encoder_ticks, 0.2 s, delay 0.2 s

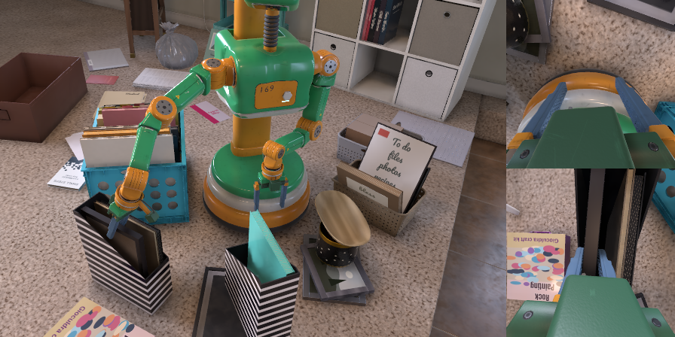R joints 78 57 -118 39 92 -67 126, 311 -525 275, -21 -34 -92, -67 73 -12, 22. L joints 8 -7 -55 90 2 -100 56, 226 -31 184, 0 0 -100, 0 -100 0, 80. Torso joints 252. Camera 1236 -441 1159, -76 26 -60, 29 95 4
2938,2701,705,2496,3092,1281,3487,22,2134,1965,1420,3069,2072,911,2683,80,252

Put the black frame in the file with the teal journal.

2948,2713,706,2522,3093,1255,3486,0,2134,1965,1420,3069,2072,911,2683,80,252
